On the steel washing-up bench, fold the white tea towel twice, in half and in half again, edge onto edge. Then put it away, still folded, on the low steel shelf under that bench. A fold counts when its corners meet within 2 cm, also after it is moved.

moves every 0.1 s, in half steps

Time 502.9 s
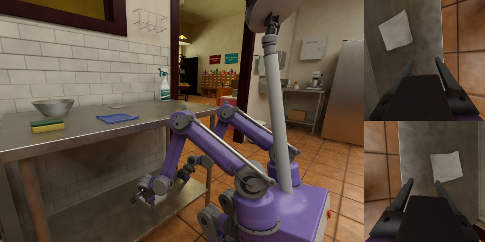C514 R488680497451587497442469575060e562543487 L453680458499591542566532432060e499541422

R550490508513486485500 L507492497498500499500
R533494506508490488500 L504496498
R518498503505496493500 L503498499
hold
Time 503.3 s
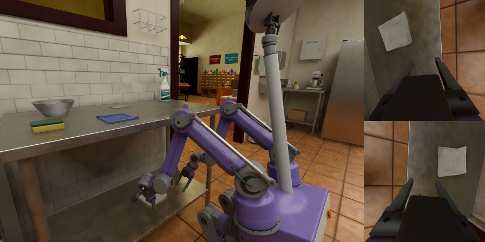C514 R496678499458591500434469568060e565539486 L454678458500591542566531432060e500540422

hold
hold
hold
hold
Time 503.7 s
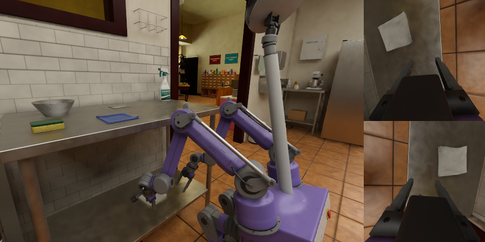C514 R496678498458591500434469568060e565539486 L455678458500591542566531432060e500540422

hold
hold
hold
hold
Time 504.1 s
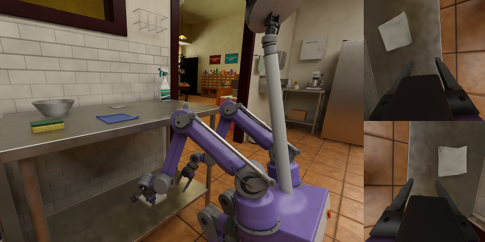C514 R496678498458591500434469568060e565539486 L454678458500591542566531432060e500540422

done
